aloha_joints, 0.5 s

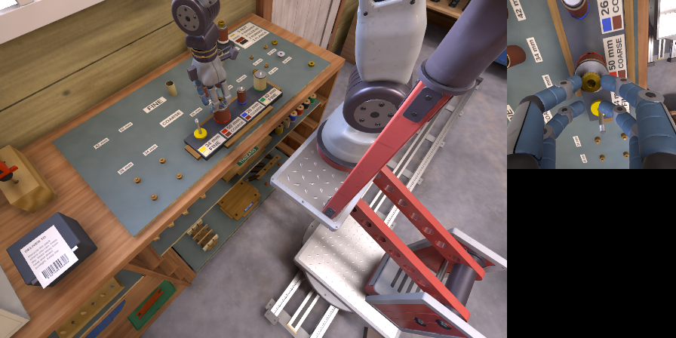R joints -22 17 130 0 33 -147, 649 152 938, -1 0 -100, -98 19 0, 20, tips 18 -18 147, 18 18 147, -18 17 146, -18 -16 146. Torso joints 408. Base. Camera 228 465 1444, 32 -38 -87, -75 -66 1
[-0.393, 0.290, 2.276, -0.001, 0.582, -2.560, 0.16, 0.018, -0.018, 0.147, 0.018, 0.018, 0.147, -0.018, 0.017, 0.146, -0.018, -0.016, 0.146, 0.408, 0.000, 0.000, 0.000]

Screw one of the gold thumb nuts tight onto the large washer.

[-0.349, 0.304, 2.254, -0.003, 0.590, -1.479, 0.02, 0.018, -0.002, 0.140, 0.018, -0.003, 0.138, -0.018, -0.001, 0.138, -0.018, 0.002, 0.138, 0.408, 0.000, 0.000, 0.000]
